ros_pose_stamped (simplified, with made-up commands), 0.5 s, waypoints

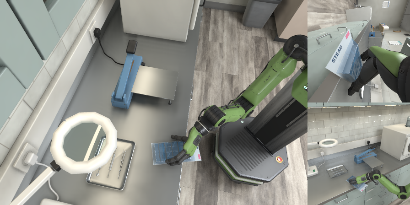R 722 -153 17, 62 -49 -62, 65 76 6, 96, tips 15 -12 123, 21 105 124, 4 106 125, -13 107 122. Camera 968 41 854, -31 -43 -85, -83 55 2
pose: {position: {x: 0.7220, y: -0.1529, z: 0.0169}, orientation: {x: 0.325, y: 0.838, z: -0.128, w: 0.420}}
gripper: {position: 0.0960}
thumb: {thumb_x: 0.0150, thumb_y: -0.0121, thumb_z: 0.1230}
index: {index_x: 0.0212, index_y: 0.1053, index_z: 0.1244}
middle: {middle_x: 0.0040, middle_y: 0.1063, middle_z: 0.1253}
ring: {ring_x: -0.0125, ring_y: 0.1067, ring_z: 0.1216}

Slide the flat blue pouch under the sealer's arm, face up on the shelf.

pose: {position: {x: 0.7192, y: -0.1444, z: 0.0158}, orientation: {x: 0.308, y: 0.833, z: -0.128, w: 0.441}}
gripper: {position: 0.0692}
thumb: {thumb_x: 0.0152, thumb_y: 0.0075, thumb_z: 0.1242}
index: {index_x: 0.0211, index_y: 0.0866, index_z: 0.1257}
middle: {middle_x: 0.0040, middle_y: 0.0877, middle_z: 0.1253}
ring: {ring_x: -0.0125, ring_y: 0.0878, ring_z: 0.1217}
